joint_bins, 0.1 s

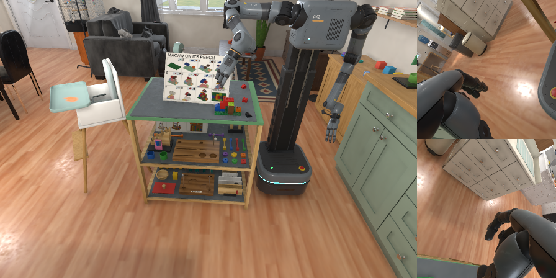R joints -48 86 25 123 46 -69 51, 379 -560 1040, -33 -24 -91, 86 -47 -18, 25, tips 17 17 107, 27 75 109, 6 44 75, -13 40 66. L joints -28 23 -46 55 42 30 -40, 113 260 535, 20 14 -97, -85 52 -9, 96, tips 17 13 122, 29 -106 123, 6 -107 125, -18 -107 121. Torso joints 770. Base. Camera 1531 -633 1520, -81 1 -59, -1 100 2

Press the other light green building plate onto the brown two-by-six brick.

130 112 141 128 137 114 112 68 128 128 128 128 128 128 128 128 128 128 128 128 133 125 124 118 129 132 131 255 128 128 128 128 128 128 128 128 128 128 128 128 132 128 128 128
